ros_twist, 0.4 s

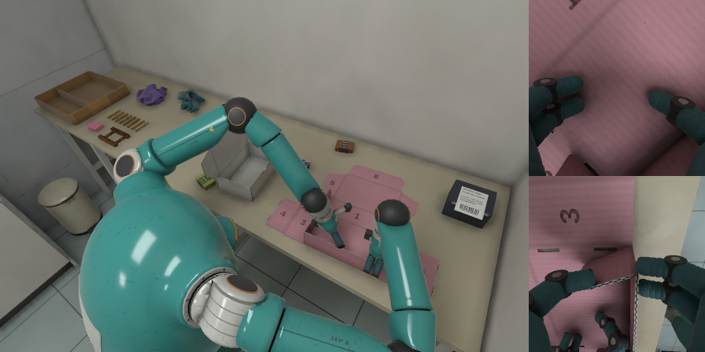R 465 -298 60, 5 2 -100, -93 -35 -5, 35, tips 0 -28 131, 12 23 129, -12 25 129. L 477 -146 15, 37 -12 -92, -45 -89 -6, 60, tips 0 38 137, 12 -38 139, -12 -38 139. Base. Camera 19 -471 855, 38 59 -71, 78 -61 -10

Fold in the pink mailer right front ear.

right_twist: {linear: {x: 0.026, y: -0.020, z: 0.071}, angular: {x: 0.03, y: -0.03, z: 0.43}}
right_gripper: {position: 0.035}
right_thumb: {thumb_x: 0.000, thumb_y: -0.007, thumb_z: 0.000}
right_index: {index_x: 0.000, index_y: 0.018, index_z: 0.009}
right_middle: {middle_x: 0.000, middle_y: 0.018, middle_z: 0.009}
left_twist: {linear: {x: 0.000, y: 0.000, z: 0.000}, angular: {x: 0.00, y: 0.00, z: 0.00}}
left_gripper: {position: 0.064}
left_thumb: {thumb_x: 0.000, thumb_y: 0.000, thumb_z: 0.000}
left_index: {index_x: 0.000, index_y: 0.000, index_z: 0.000}
left_middle: {middle_x: 0.000, middle_y: 0.000, middle_z: 0.000}
cmd_vel: {linear: {x: 0.000, y: 0.000}, angular: {z: 0.000}}
